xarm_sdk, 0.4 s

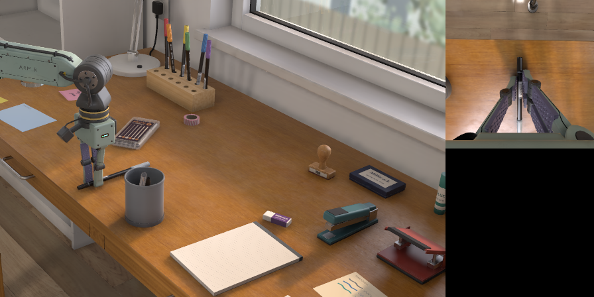R 483 356 17, -1 0 -100, -71 70 0, 9. Camera 860 -1062 838, -6 89 -45, 99 9 5
arm.set_servo_cartesian([482.7, 355.6, 17.3, 179.8, -0.3, -134.4])
arm.set_gripper_position(66)

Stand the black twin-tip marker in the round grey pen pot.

arm.set_servo_cartesian([487.3, 350.4, 44.6, 180.2, -3.2, -131.3])
arm.set_gripper_position(0)
